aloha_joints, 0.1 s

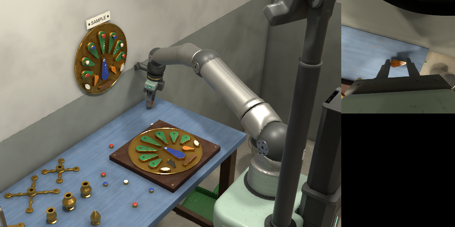R joints 22 70 0 46 8 57 -45, 734 -256 29, 16 6 -99, 33 -94 0, 44. Torso joints 485. Camera -382 1093 1124, 50 -67 -55, -80 -60 0
[0.386, 1.220, -0.005, 0.798, 0.140, 0.998, -0.790, 0.40, 0.485]

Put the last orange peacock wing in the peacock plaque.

[0.354, 1.129, -0.053, 0.909, 0.176, 0.982, -0.717, 0.31, 0.486]
